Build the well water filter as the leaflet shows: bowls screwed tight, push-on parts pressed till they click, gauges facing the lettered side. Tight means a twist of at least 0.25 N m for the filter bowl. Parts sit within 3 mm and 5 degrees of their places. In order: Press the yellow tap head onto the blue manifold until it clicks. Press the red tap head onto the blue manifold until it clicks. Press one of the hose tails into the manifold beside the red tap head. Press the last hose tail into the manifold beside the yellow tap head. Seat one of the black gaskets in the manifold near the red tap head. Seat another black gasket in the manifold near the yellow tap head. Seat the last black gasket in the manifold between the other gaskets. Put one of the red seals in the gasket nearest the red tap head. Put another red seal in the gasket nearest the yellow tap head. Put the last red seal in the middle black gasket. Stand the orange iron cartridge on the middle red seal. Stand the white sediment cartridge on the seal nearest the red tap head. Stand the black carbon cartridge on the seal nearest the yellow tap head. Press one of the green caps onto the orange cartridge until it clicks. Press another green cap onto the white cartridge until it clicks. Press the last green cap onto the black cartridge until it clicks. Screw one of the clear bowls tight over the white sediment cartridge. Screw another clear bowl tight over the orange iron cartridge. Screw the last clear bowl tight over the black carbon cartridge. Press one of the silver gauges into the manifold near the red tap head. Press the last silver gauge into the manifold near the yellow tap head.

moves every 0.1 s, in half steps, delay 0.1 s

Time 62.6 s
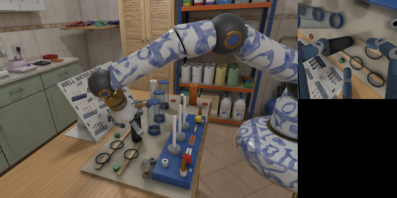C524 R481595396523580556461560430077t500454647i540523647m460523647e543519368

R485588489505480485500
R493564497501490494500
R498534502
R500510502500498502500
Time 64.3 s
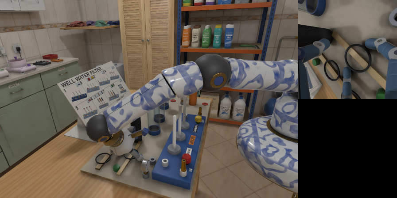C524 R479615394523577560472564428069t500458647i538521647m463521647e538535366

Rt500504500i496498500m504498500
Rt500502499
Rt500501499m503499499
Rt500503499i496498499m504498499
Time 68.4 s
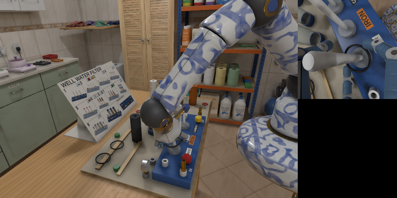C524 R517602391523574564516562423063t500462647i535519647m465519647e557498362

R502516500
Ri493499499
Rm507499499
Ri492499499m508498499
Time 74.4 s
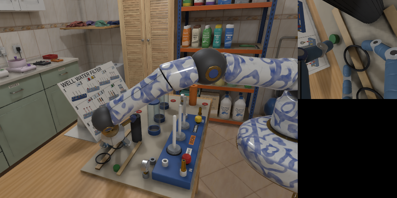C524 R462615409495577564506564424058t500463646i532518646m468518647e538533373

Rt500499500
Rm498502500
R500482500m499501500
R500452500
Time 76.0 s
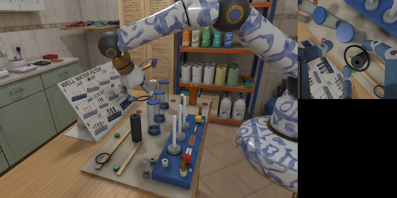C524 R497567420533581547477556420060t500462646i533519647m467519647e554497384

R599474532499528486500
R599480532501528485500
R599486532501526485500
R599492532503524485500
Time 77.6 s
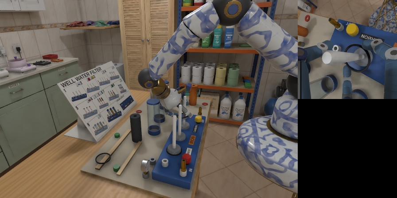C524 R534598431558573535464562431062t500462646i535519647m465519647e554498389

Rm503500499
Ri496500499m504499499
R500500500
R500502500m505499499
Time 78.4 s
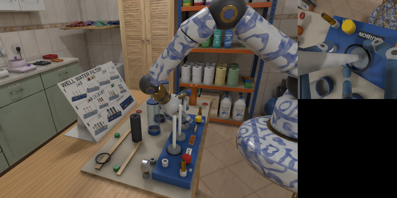C524 R534604431558574535463562430063t500462646i535520647m465519647e552500390

R500512500i493499499m507499499
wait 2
Ri492498499
Rt500496500i495500499m504501499
Rt500491500i501503499m499504499
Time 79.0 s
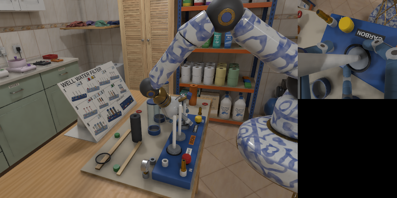C524 R534605431558574535463562430063t500462646i535520647m465519647e551501390

Ri502504499m498505499
Ri503504499m497505500
Ri503503500m496505501
Ri503502500
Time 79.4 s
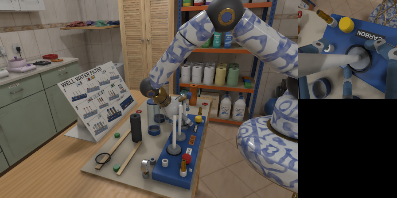C524 R534605431558574535463562430072t500454646i537524646m464521646e551501390

Ri503500501m495505501
Rm494506501
Rm493506501
Rm492506501
Rm491507501
R500496500m490507501
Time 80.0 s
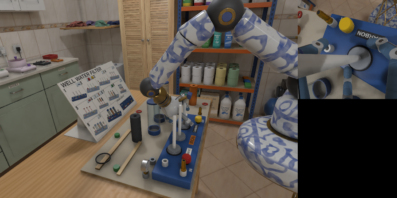C524 R534605431557574535463562431075t500453646i541524647m464522646e552501390

R500470500m490507501
R498440500498502500500m491506500
R498408498493506506500m500499500
R495392497488508511500m504496500
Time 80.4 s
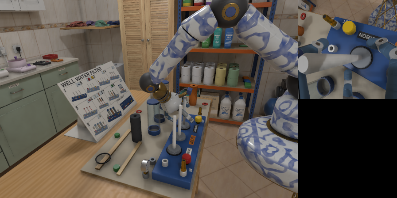C524 R534596430557575534462560430083t500453646i541524647m454528647e558494390

R487398486486510513500m505495500
R476416474486510513500m504497500
R463436459486510511500i500499500
R451454443486512511500
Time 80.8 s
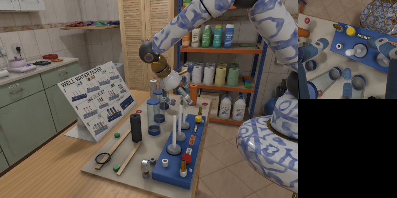C524 R530575426550583522451549427078t500453646i541524647m459524647e567485391

R438472429484512512500
R433482424484512512500
R443490434488510509500
R457494450491506506500
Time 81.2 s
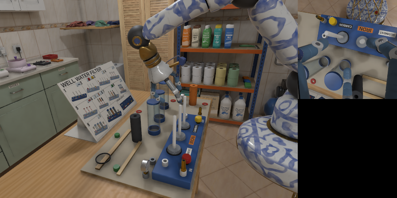C524 R516569409544590508441536428078t500453646i541523647m459524647e564488390

R478498472
R492500491
hold
hold
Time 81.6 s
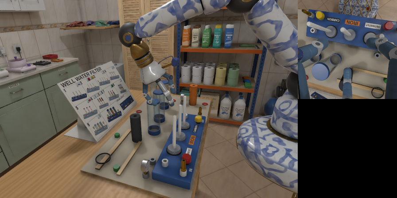C524 R513569406543590506440533427078t500453646i541523647m459524647e562489389

hold
B501499500
B505492500
B513481500
B522470500
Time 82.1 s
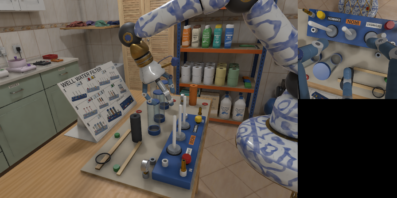C524 R512569410543590506440534428078t500453646i541523647m459524647e561489394

B529462499
B532458499
B532458500
B528462500
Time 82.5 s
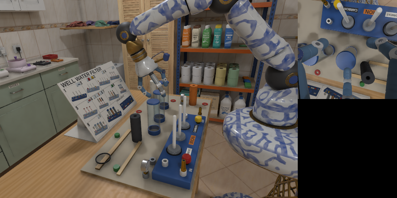C524 R505569432543590506440533428078t500453646i541523647m459524647e555489415

B522470500
B513483500
hold
hold
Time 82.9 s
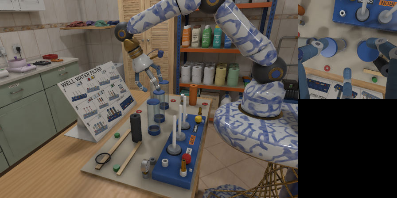C524 R503569442543590506440533428078t500453646i541523647m459524647e552489425

hold
hold
hold
hold
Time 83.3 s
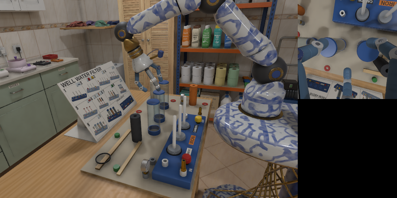C524 R503569442543590506440533428078t500453646i541523647m459524647e552489425

R481508479497502503500
R460518455493506506500
R443526434486510511500
R432530422479516515500
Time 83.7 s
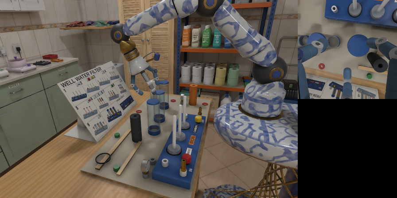C524 R495572433539592499435527428078t500453646i541523647m459524647e548493424

R427532417473518518500
R427536417471520518500
R427536417471520518500
R427536417471520516500
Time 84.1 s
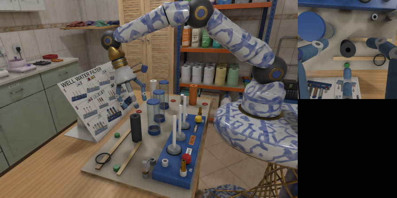C524 R479580414526594476424505435078t500453646i541523647m459524647e541502425

R427538417469520517500
R428544419469520517500
R430552423468520515500
R435562426468520513500
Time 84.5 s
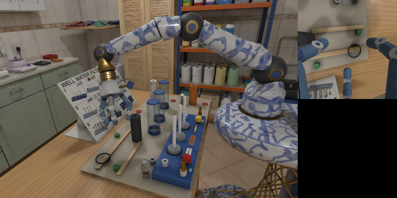C524 R463589396512588454416484447078t500453646i541523647m459524647e533515425

R444570438470518513500
R455576450472516512500
R471570469479512509500
R485558487489508506500
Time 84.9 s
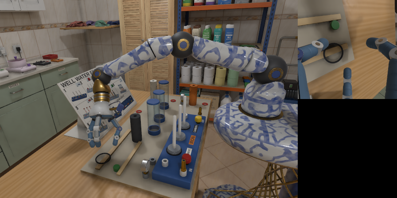C524 R453605384502578437413470461078t500453646i541523647m459524647e528529427

R495534495
hold
hold
hold
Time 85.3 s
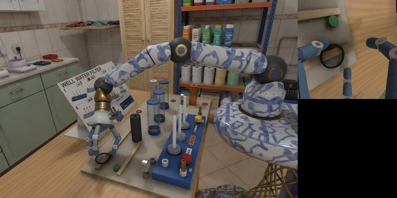C524 R452609384499577436413468463078t500453646i541523647m459524647e528531428

R498512500
R498524500
R498528500
R500526500
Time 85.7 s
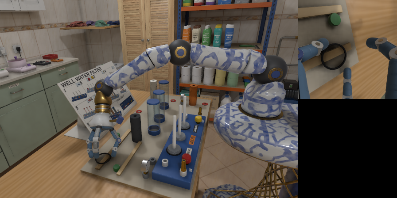C524 R451613384499577436413468463078t500453646i541523647m459524647e527534428

R500514500
R500504500
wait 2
Rt500505501i495498500m504497500
hold
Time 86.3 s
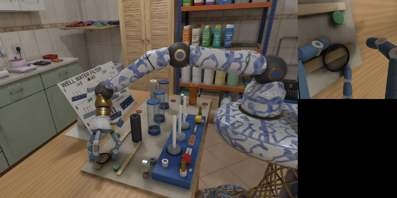C524 R451615384499577436413468463077t500454646i540523647m460524647e527536428

Rt500505500
Rt500505500i495497500m504497500
Rt500503499i497498499m503498499
Rt500503499i496498499m504497499
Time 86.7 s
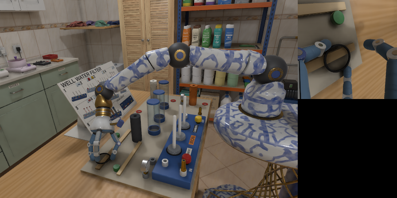C524 R451615384499577436413468463065t500459647i535520647m465521647e527536428

Rt500504499i497498499m505497499
hold
Ri498499500
Rt500503500i498499500m502498500
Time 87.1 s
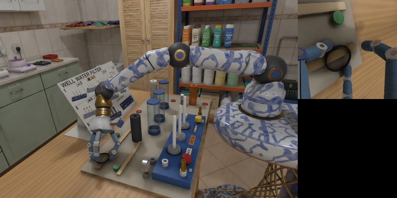C524 R451615384499577436413468463059t500462646i532518646m468519646e527536428

Ri498499500
R502482502
R504452501
R517426504503492497500
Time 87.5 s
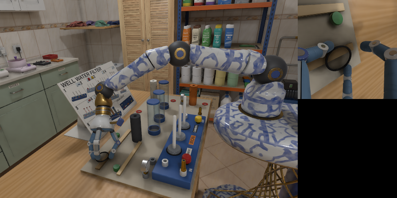C524 R452610384499577436413468463056t500464646i530517646m469518646e528532428

R537412509509480494500
R554412513511474494500e521432485
R567416518511470494500
R580426520510468492500i501500500
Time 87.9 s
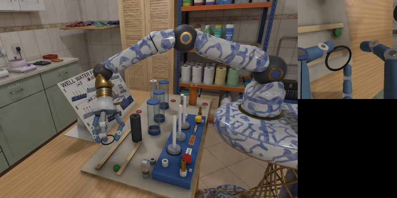C524 R463592387512581443420474447055t500464646i530517646m469518646e533516426

R585434523510468490500
R589438524508466488500
R591442524505466487500
R593446525505466487500
